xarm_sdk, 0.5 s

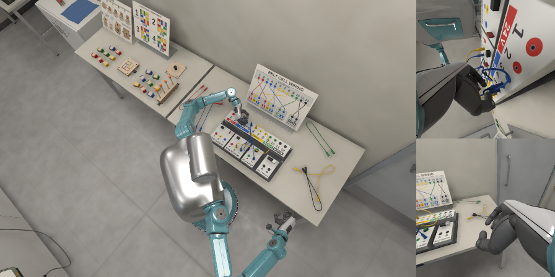R 380 -321 1059, 6 71 -70, 100 -8 0, 9, tips 17 30 106, 18 64 108, 6 44 74. L 477 297 914, 61 -50 -61, 63 78 -1, 8, tips 18 -31 107, 18 -63 108, 7 -43 74. Base. Camera 134 -380 2387, 3 41 -91, 93 -35 -13
right.set_servo_cartesian([379.5, -321.2, 1058.8, 179.7, -45.2, 85.7])
right.set_gripper_position(80)
right.move_thumb(17.4, 29.8, 106.4)
right.move_index(17.6, 64.1, 107.7)
right.move_middle(6.3, 43.7, 74.4)
left.set_servo_cartesian([476.9, 297.2, 914.4, -179.5, 52.2, 141.5])
left.set_gripper_position(67)
left.move_thumb(17.7, -30.6, 106.7)
left.move_index(17.7, -63.0, 108.1)
left.move_middle(6.6, -43.4, 74.1)
base.move(0.0, 0.0, 0.0)

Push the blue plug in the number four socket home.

right.set_servo_cartesian([379.7, -321.1, 1058.7, 179.7, -45.2, 85.7])
right.set_gripper_position(79)
right.move_thumb(17.4, 30.2, 106.0)
right.move_index(17.6, 63.8, 107.1)
right.move_middle(5.5, 43.8, 74.2)
left.set_servo_cartesian([478.4, 297.0, 915.7, -180.2, 52.0, 140.6])
left.set_gripper_position(0)
left.move_thumb(17.6, -34.9, 106.7)
left.move_index(18.9, -55.5, 108.2)
left.move_middle(6.6, -43.5, 73.7)
